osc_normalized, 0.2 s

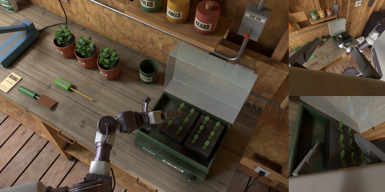R 457 -536 127, 18 -84 -51, -37 -54 76, 104. L 353 80 628, 20 -90 -38, -96 -11 -25, 104. Camera -82 -305 1237, 51 -11 -85, -24 -97 -1

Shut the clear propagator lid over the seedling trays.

[0.010, -0.003, -0.008, 0.086, 0.000, -0.009, -1.00, 0.000, 0.000, 0.000, 0.000, 0.000, 0.000, -1.00]
